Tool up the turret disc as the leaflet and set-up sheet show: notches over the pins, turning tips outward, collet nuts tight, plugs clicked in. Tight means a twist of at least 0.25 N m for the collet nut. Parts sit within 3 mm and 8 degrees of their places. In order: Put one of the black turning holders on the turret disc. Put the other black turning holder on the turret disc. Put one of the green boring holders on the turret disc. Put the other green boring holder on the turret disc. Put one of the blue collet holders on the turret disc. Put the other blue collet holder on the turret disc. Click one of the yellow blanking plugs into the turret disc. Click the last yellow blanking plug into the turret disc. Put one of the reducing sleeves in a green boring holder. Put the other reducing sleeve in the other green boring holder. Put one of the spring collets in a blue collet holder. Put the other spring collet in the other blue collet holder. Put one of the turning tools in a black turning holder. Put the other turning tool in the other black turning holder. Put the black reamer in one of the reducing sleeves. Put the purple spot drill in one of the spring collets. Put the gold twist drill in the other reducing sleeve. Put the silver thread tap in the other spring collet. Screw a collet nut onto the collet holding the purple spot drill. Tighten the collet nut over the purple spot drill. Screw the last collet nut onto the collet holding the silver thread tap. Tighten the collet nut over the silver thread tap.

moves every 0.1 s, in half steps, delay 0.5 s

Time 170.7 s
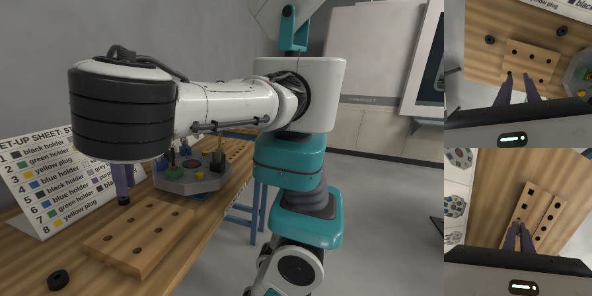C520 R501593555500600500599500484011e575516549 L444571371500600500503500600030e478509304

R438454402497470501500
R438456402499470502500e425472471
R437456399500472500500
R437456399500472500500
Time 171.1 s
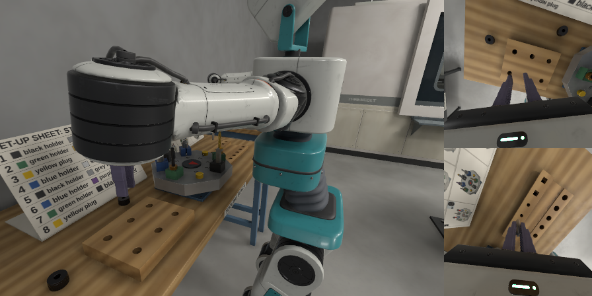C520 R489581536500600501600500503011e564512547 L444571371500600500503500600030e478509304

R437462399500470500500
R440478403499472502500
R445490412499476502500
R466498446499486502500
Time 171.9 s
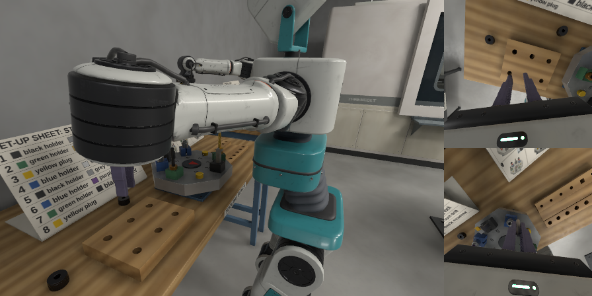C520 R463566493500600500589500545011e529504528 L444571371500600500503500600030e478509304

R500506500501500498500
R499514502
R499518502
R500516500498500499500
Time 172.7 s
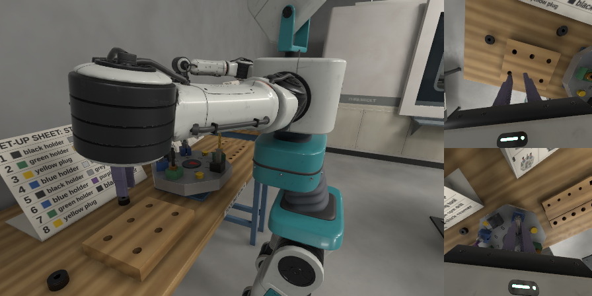C520 R461568491500600500588500547011e528504526 L444571371500600500503500600030e478509304

R500518500
R500534500
R502532501
R500518500500500500514
R500506500500500500513
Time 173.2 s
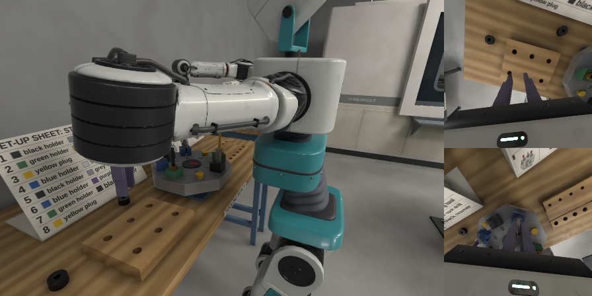C520 R462569491501600499588500547011e527506527 L444571371500600500503500600030e478509304

R500502500
hold
hold
hold
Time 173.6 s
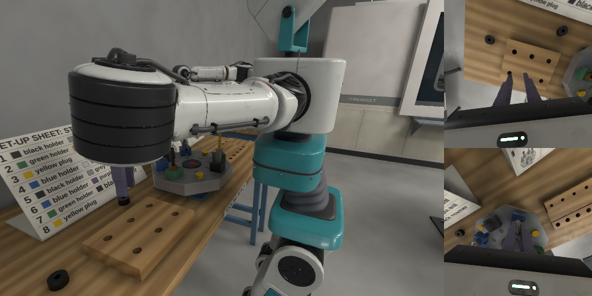C520 R462575491501600499588500547011e527508527 L444571371500600500503500600030e478509304

hold
hold
R498450499498500504500 L476522484500462500526
R498402499496500509500 L454546467500422500500
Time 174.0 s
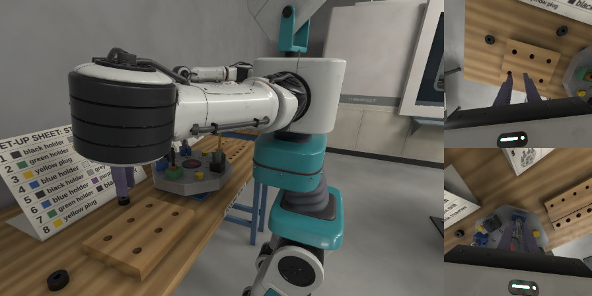C520 R462576491501600499588500547024e527509527 L444571371500600500503500600030e478509304

R502386501494500513500 L446556459500404500500
R515402510494500513500e540456523 L446554459502400501500
R549450532497500505500 L447552462502400501500
R582502552503500495500 L447552462499400502500
R594528563505500489500 L447554463499398502500
R596532563506500487500 L445554463499398502500
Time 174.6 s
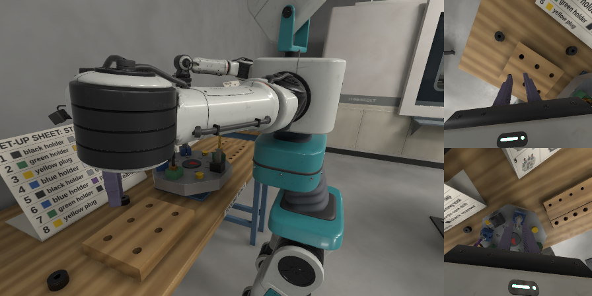C520 R462559491495600497588506547024e531502529 L436579365501600500457500590043e478512303

R597534562503500488500 L447552462500400500500
R597534562502500492500 L447554462500402500500
R597534562 L448556464499406502500
R595532561 L456556468499418502500e480506519
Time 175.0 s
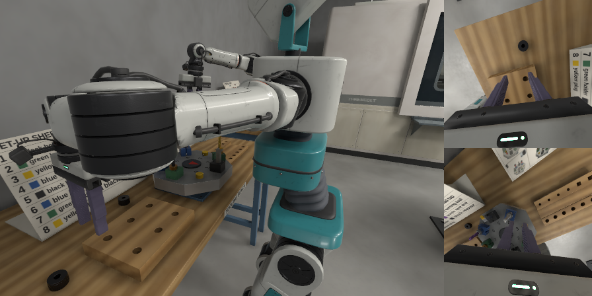C520 R476555501495600498588506547024e545500538 L425591356500600500406500534056e477513304

R593532560 L474536481501452503500e485502513
R594532558 L489510495
R595532561501500498500
R588528557 L500498500499500502500
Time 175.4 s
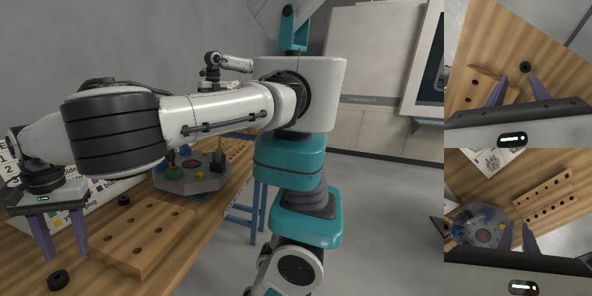C520 R497562515499600499588501547024e565506547 L413604348501600500408501461056e473516308

R553518534
R517504510
R500500500
R498500499501500498500
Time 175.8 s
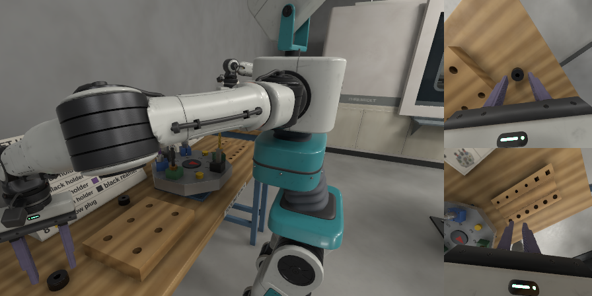C520 R518569528499600499588501547024e590511548 L410608345500600500418501442056e471516310

L502502501
L502518501
L503534499
L503536499
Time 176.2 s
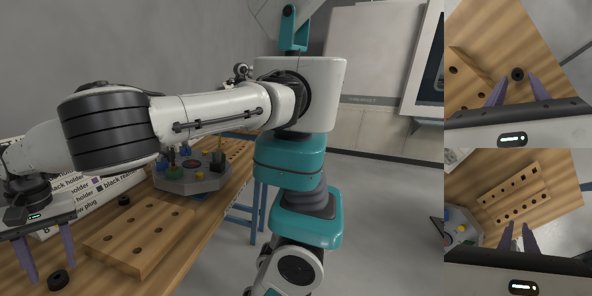C520 R525571532500600500588501547024e598513547 L410608345500600500418500442056e471516310

L503528499
L500514500
hold
hold
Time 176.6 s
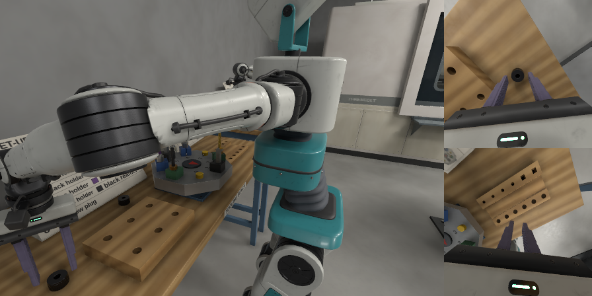C520 R525571532500600500588500547024e598513547 L410612345500600500418500442056e471517310

L500500500500500500460
L500500500500500500460
L500500500500500500460
hold
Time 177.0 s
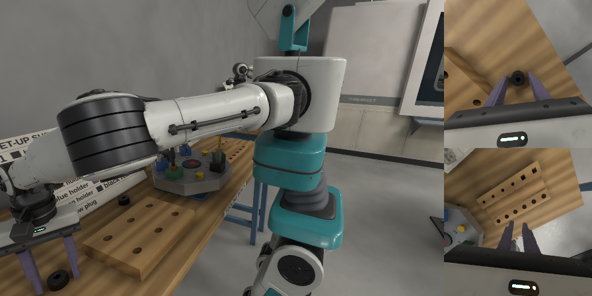C520 R525571532500600500588500547024e598513547 L410616345500600500418500442056e470518311

hold
L500500500500500500463
hold
hold
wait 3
